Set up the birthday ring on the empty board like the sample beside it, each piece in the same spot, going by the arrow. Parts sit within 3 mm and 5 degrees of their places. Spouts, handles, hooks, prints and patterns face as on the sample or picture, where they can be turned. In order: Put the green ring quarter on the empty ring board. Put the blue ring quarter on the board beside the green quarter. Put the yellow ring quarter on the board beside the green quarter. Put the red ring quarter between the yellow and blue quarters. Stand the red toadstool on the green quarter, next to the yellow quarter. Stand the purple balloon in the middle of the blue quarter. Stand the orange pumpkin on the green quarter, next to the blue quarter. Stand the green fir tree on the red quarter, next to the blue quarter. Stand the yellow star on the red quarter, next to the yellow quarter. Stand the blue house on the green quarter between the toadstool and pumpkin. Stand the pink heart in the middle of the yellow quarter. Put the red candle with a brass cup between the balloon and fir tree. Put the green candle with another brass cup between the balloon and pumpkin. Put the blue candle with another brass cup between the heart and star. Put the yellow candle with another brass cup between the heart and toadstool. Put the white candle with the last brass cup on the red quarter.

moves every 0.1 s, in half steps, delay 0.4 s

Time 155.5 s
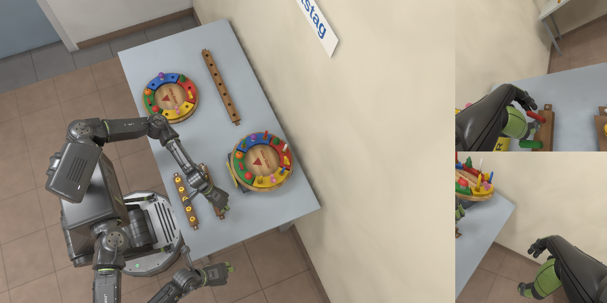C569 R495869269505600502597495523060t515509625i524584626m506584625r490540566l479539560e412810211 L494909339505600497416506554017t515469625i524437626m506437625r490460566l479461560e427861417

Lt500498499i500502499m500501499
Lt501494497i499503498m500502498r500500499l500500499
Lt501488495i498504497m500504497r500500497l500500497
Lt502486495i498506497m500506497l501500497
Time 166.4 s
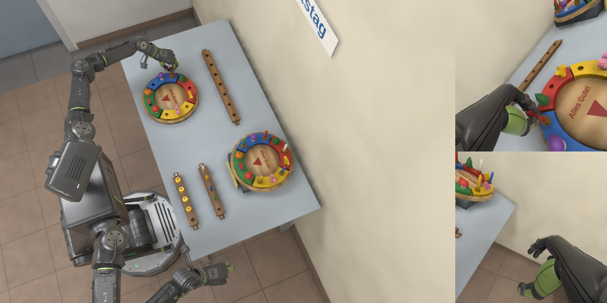C569 R495869269505600502597495523060t515509625i524584626m506584625r490540566l479539560e412810211 L432899514506600502400506500003t516462624i524445625m506444625r490457556l478458551e351835468

hold
hold
hold
Lt499493498i500503499m500504498
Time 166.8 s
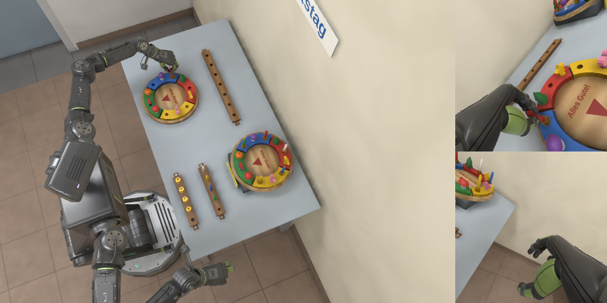C569 R495869269505600502597495523060t515509625i524584626m506584625r490540566l479539560e412810211 L432901514506600502400506500003t516462624i524445625m506444625r490457556l478458551e351836468

L499496498t500499500i500501500m500501500
L499494498t500502500i500498500m500498500
L500490500t500504500i500496500m500496500
L500484500t500508500i500490500m500492500r500501501l500501501
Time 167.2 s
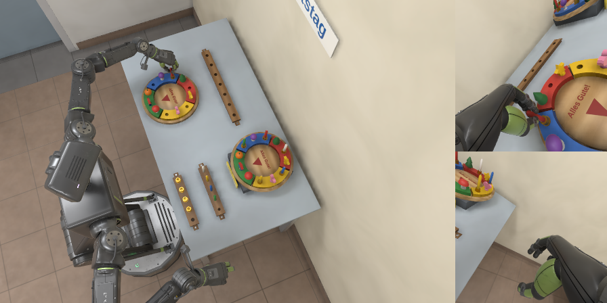C569 R495869269505600502597495523060t515509625i524584626m506584625r490540566l479539560e412810211 L432901514506600502400506500003t515462624i524445625m506444625r490457556l478458551e351836468

L499478498t500509500i500489500m500491500r500501502
L499470498t500506500i500493500m500495500r500502506l501502505
L499460498r500501504l501501503
L499446498r500502507l501501506
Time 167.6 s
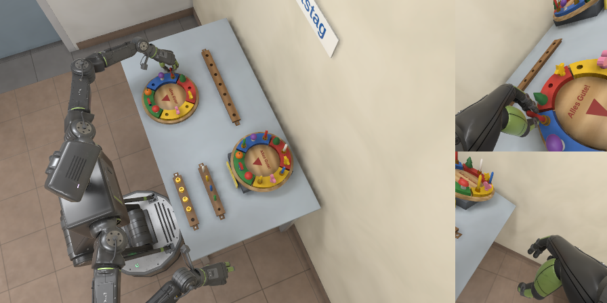C569 R495869269505600502597495523060t515509625i524584626m506584625r490540566l479539560e412810211 L432900514506600502400506500007t515464624i524443626m506441625r490457556l478458551e351835468

L502434492
L511426465500504500500r500501504l500501504
L523424434500508500500r500500502l500500502
L534444406500510500500l500500501
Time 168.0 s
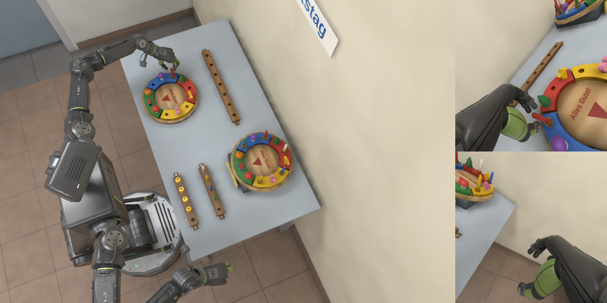C569 R495869269505600502597495523060t515509625i524584626m506584625r490540566l479539560e412810211 L432894514506600502400506500023t515472624i524434626m506434625r490459560l478460555e350834468

L540466390500510500500
L542484382497512499500
L542494382497512499500
L542502382498512501500
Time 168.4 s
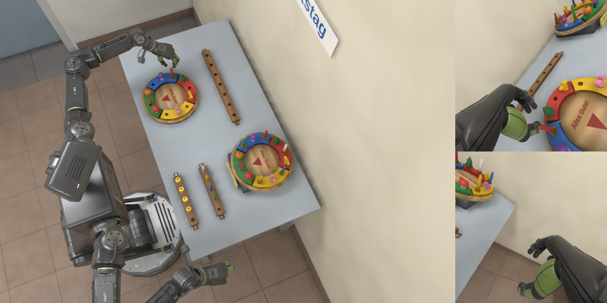C569 R495869269505600502597495523060t515509625i524584626m506584625r490540566l479539560e412810211 L435879507506600502400506503024t515473624i524434626m506434625r490460565l478461559e346829468

L542502382500512500500
L542504382499512498500e535508507
L542504382497512499500
L542502382497512499500
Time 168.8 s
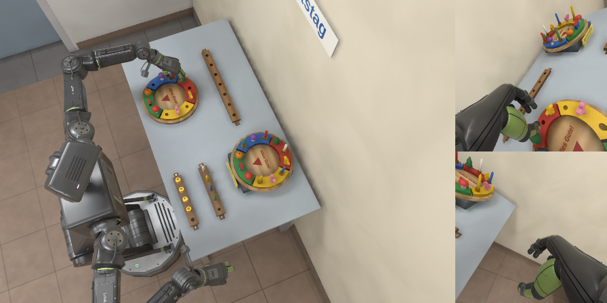C569 R495869269505600502597495523060t515509625i524584626m506584625r490540566l479539560e412810211 L444875482506600502401506511024t515473624i524434626m506434625r490460566l478461559e344828468

L542504382500512500500
L543504379500514500500
L541504383499512498500
L541504383497512499500
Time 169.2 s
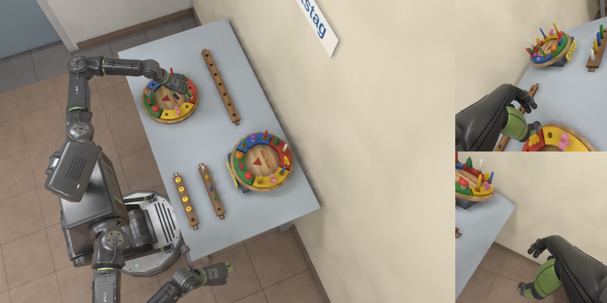C569 R495869269505600502597495523060t515509625i524584626m506584625r490540566l479539560e412810211 L453876456506600501402506520024t515473624i524434626m506434625r490460566l478461559e352831469

L541504383498512501500e594522484
L541504383500512500500e600520476
L542502382499512498500e600520468
L541504383499512498500
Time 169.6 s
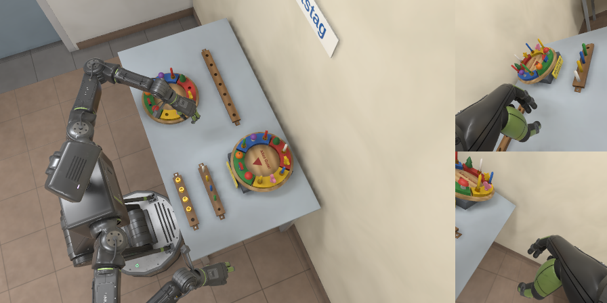C569 R495869269505600502597495523060t515509625i524584626m506584625r490540566l479539560e412810211 L462877430506600500405506529024t515473624i524434626m506434625r490460566l478461559e367837469

L541504383499512498500
L539504384500512500500
L540506386500512500500
L540512386499512498500e587512427
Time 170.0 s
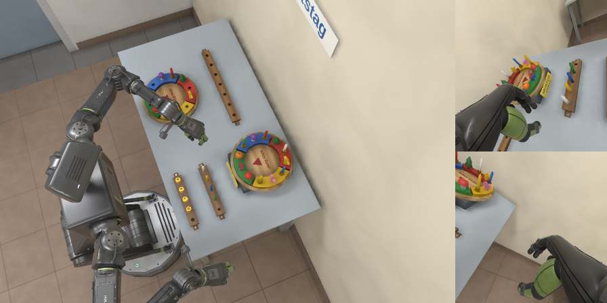C569 R495869269505600502597495523060t515509625i524584626m506584625r490540566l479539560e412810211 L471878404506600498407506537024t515473624i524434626m506434625r490460566l478461559e388842463

L538522387499512498500e576514425
L536536395499512498500e563522423
L529552407497510499500e548530426
L519566439
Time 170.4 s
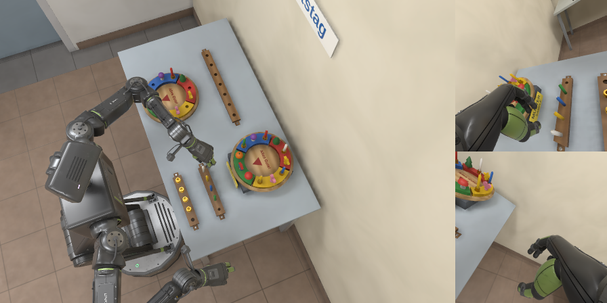C569 R495869269505600502597495523060t515509625i524584626m506584625r490540566l479539560e412810211 L480880378505600498411506546024t515473624i524434626m506434625r490460566l478461559e410846450

L509574469499502498500
L502566492
L498554501
L497540502
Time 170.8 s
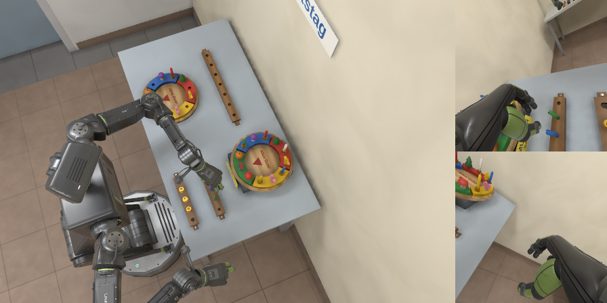C569 R495869269505600502597495523060t515509625i524584626m506584625r490540566l479539560e412810211 L488888355505600497416506553024t515472624i524434626m506434625r490460566l478461559e424850433

L497532502
L498522501
L498516501
L497508502
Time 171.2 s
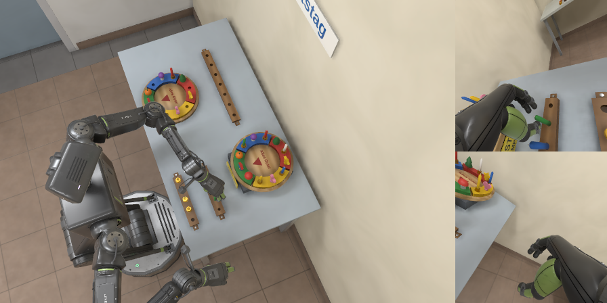C569 R495869269505600502597495523060t515509625i524584626m506584625r490540566l479539560e412810211 L490902350505600496416506554024t515472624i524434626m506434625r490460566l478461559e423858428

hold
hold
hold
hold
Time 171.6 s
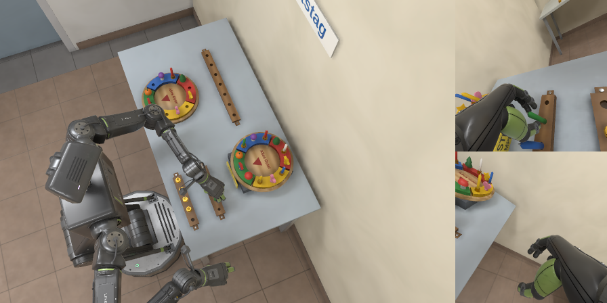C569 R495869269505600502597495523060t515509625i524584626m506584625r490540566l479539560e412810211 L490908350505600496416506554024t515472624i524434626m506434625r490460566l478461559e422861428

hold
hold
L497498502
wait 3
L498498501t500495500i500506500m500505500
L499498503
L499498503500502500500t500495500i500506500m500505500
L498498501t500496500i500506500m500505500
Lt500496500i500506500m500505500
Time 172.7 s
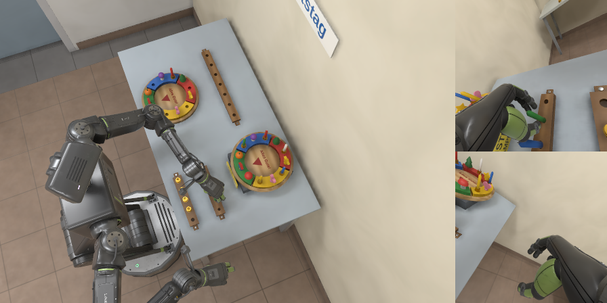C569 R495869269505600502597495523060t515509625i524584626m506584625r490540566l479539560e412810211 L490909351505600496416506554024t515472624i524434626m506434625r490460566l478461559e422861428

Lt500496500i499506500m500505500
Lt500496500i499507500m500505500
Lt499500500i500502500m500505500
Lt500496498i499503498m500501499
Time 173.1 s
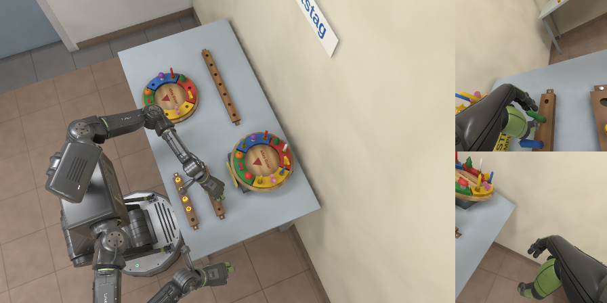C569 R495869269505600502597495523060t515509625i524584626m506584625r490540566l479539560e412810211 L490909351505600496416506555012t515467624i524441626m506440625r490460566l478461559e422861428

Lt501490497i499505497m500502498r500500498l501500499
L497490502t502484495i499505497m500503497r500500497l501500497
L498478501m500505497
L498468501i498507498m499507497r500500497
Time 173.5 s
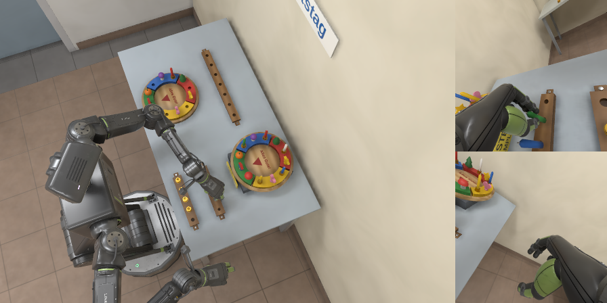C569 R495869269505600502597495523060t515509625i524584626m506584625r490540566l479539560e412810211 L490909351505600496416506555005t515465625i524446627m506445626r490460566l478461559e422861428

L496460500t501488496r500500497l501500498
L492446498i498507497l501500498e511472507
L482436494r500500497l500500498e512466509
L458430486l500500498
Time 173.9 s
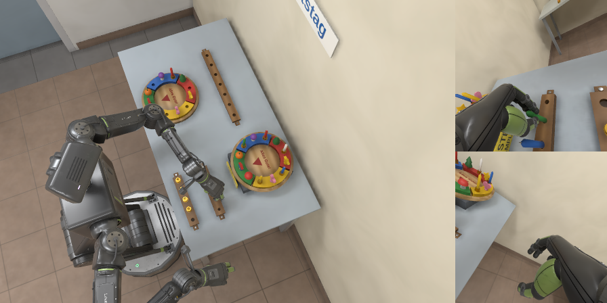C569 R495869269505600502597495523060t515509625i524584626m506584625r490540566l479539560e412810211 L490907351505600496416506555003t515463624i524446626m507444625r490460563l479461557e422860428

L433432476i499503499r500499497l500500498
L414452468
L407472464t499490496i499501500l500499498
L412500465
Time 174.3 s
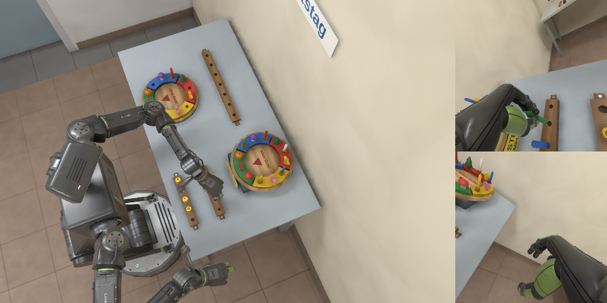C569 R495869269505600502597495523060t515509625i524584626m506584625r490540566l479539560e412810211 L488896350505600496417506555001t516462624i524449625m505444625r490460560l479461555e424855430

L426522471t498491497r499499499
L451538481
L473542491e490524495
L486538497t497490497r500499499l500499499e491518496
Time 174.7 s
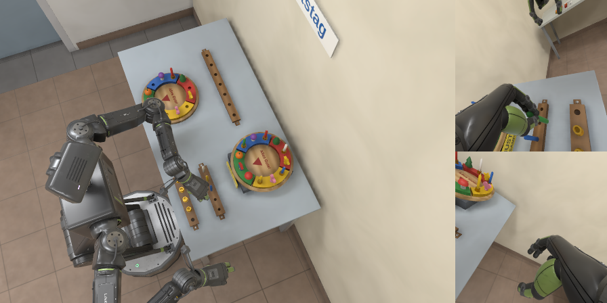C569 R495869269505600502597495523060t515509625i524584626m506584625r490540566l479539560e412810211 L472886344506600496416507554000t517461624i523450624m505443626r490459558l479460553e424853431

L493530500e492514498
L497524502
L498518501t497491496i501500500m500509495r500499499
L498508501
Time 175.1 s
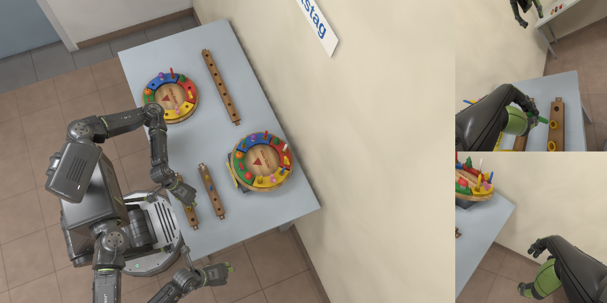C569 R495869269505600502597495523060t515509625i524584626m506584625r490540566l479539560e412810211 L460893339505600496416506555000t517461624i523450624m505443626r490458557l479460552e422859429

hold
Lt495495498i500498500m500508496
hold
L498498501i500498501m500509496
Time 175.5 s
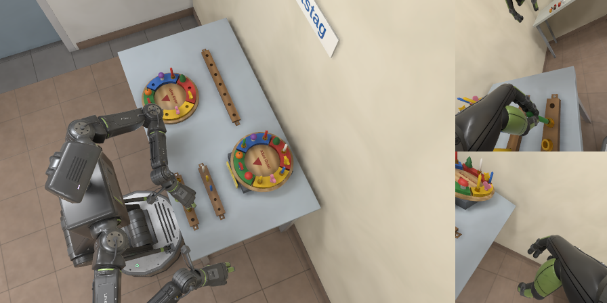C569 R495869269505600502597495523060t515509625i524584626m506584625r490540566l479539560e412810211 L460899339505600497416506554000t517461624i523450625m505442626r490458556l478459551e420862429

L496500498501500494500
L495502496504500491500t498496499i499502500m500507497
L493506497502500492500t498497499m500506497r500500501l500500501
L496508500r500501502l501500502
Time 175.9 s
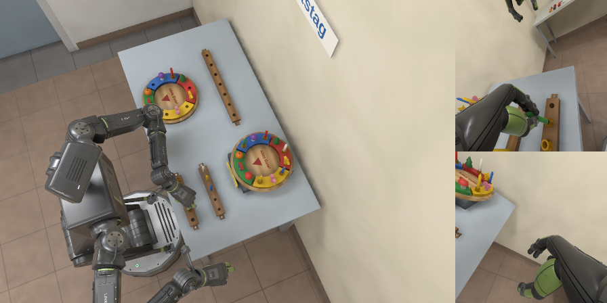C569 R495869269505600502597495523060t515509625i524584626m506584625r490540566l479539560e412810211 L460899339505600496416506555001t516462624i524449624m506443626r490457556l478459551e420862429

L498510501t499494498
L499512503t499492498m500506498
L499514503t499490497i500501499m500506498r500499499
L499516503t499489497i500502499l500500499
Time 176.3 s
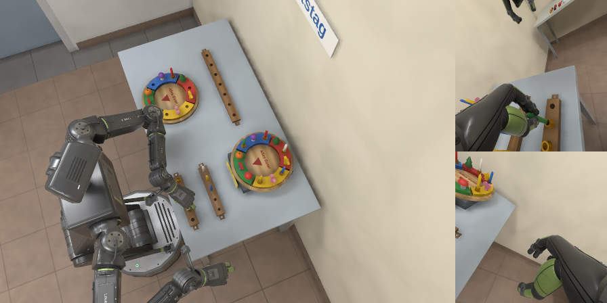C569 R495869269505600502597495523060t515509625i524584626m506584625r490540566l479539560e412810211 L460900338510599498417509555003t515464624i523449625m506443626r490457556l478459551e420863428

L498514501t500488497m500508497
L497514502t500487496i499502499m500509496
L497514502
L498518504t500488496m499508496
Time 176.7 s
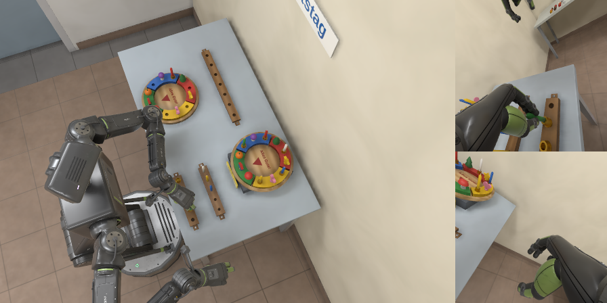C569 R495869269505600502597495523060t515509625i524584626m506584625r490540566l479539560e412810211 L460902338510599498417510555003t514464624i523450625m506444625r490458558l479459552e419864428

L499498503r499500499
L498496504
hold
hold
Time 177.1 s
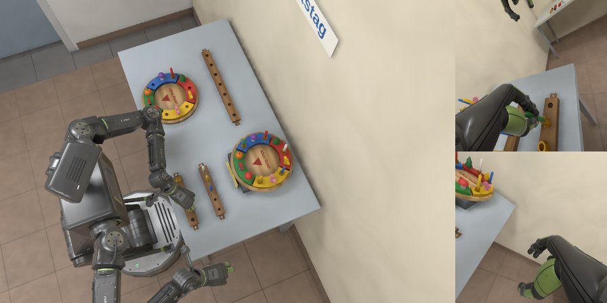C569 R495869269505600502597495523060t515509625i524584626m506584625r490540566l479539560e412810211 L460903338511599497417511555001t514463624i523450624m507443625r490457557l478459551e418865428

hold
hold
L498500501t501486495i500504499m500510496
L498504501t501485495
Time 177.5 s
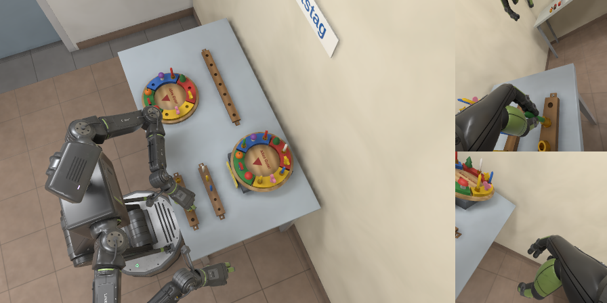C569 R495869269505600502597495523060t515509625i524584626m506584625r490540566l479539560e412810211 L460903338510599498417510555002t514463624i523450624m506443625r489457556l478459551e419865428

L497506502
L497510502
L497512502
L497516502
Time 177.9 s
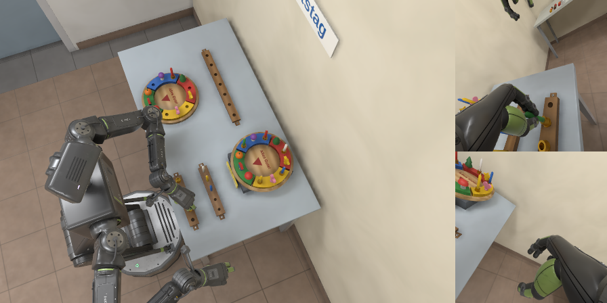C569 R495869269505600502597495523060t515509625i524584626m506584625r490540566l479539560e412810211 L460903338510599498417510555001t514463624i523450624m506443625r489457556l478459551e419865428

L497518502
L498520504
L498516504
hold
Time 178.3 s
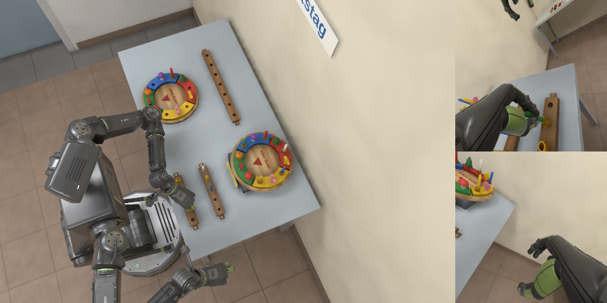C569 R495869269505600502597495523060t515509625i524584626m506584625r490540566l479539560e412810211 L460904338511599497417511555000t515463624i523451624m506443625r489457556l478459551e418866428

hold
L498498504
L498480504t500487495i499500499
L500466500
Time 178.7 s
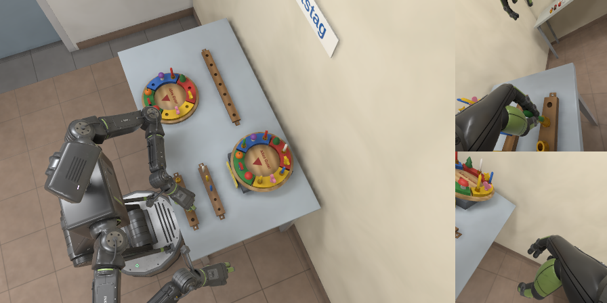C569 R495869269505600502597495523060t515509625i524584626m506584625r490540566l479539560e412810211 L460905338511599497417511555000t516462624i523453624m506443625r489457556l478459551e418866428

L498454501t499490496i499500500
L498444513
L501438532e509458525
L505442565
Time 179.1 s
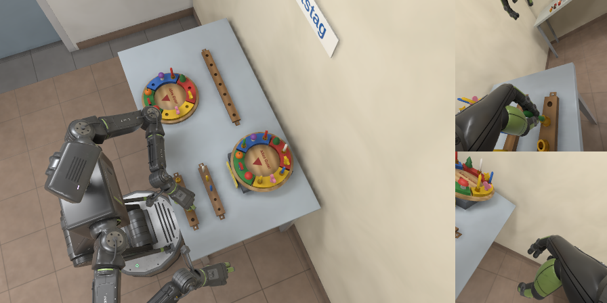C569 R495869269505600502597495523060t515509625i524584626m506584625r490540566l479539560e412810211 L460904338510599498417510555000t516462624i523452624m506442626r489457556l478459551e418866428

L509446598501498502500t500489496m499512494
L509460617
L507472622t500488496i500501499m499513493
L505480626
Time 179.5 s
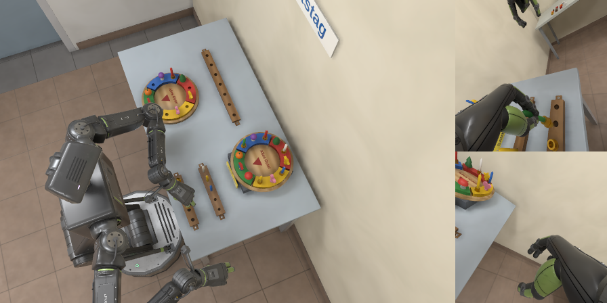C569 R495869269505600502597495523060t515509625i524584626m506584625r490540566l479539560e412810211 L460893341510599498417510555000t515462624i523451624m506442626r489457556l478459551e420860431

L503486627
L501492627500498500500e406462561
L496494627
L491494630501498502500t498488496
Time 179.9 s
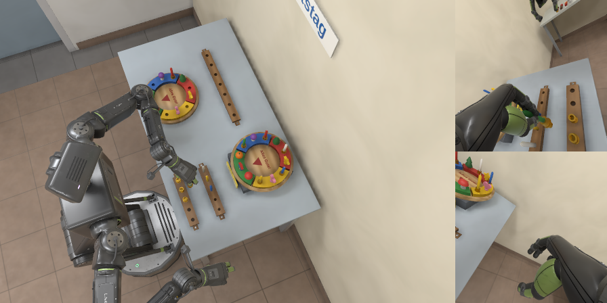C569 R495869269505600502597495523060t515509625i524584626m506584625r490540566l479539560e412810211 L463884365510600498416509554000t516461624i523451624m505443626r489457556l478459551e408850449

L484494630m500513494
L476494625
L471494624m501513493
L465494623501498502500t497493498i500499501m501510495
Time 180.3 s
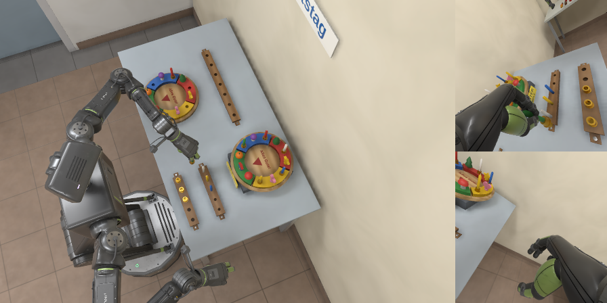C569 R495869269505600502597495523060t515509625i524584626m506584625r490540566l479539560e412810211 L463882392510600498416509553000t516461624i523451624m505443625r489457556l478459551e388843463

L460494621t497493497m501509495
L452494617
L444494615i500499500m500510495
L438492613
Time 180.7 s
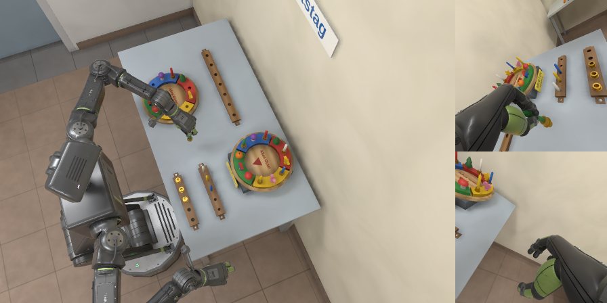C569 R495869269505600502597495523060t515509625i524584626m506584625r490540566l479539560e412810211 L459881420509600499415508553000t516461624i523451624m505443625r489457556l478459551e368837469

L435492608500498500500
L430494607
L427494602503500501500
L423496600
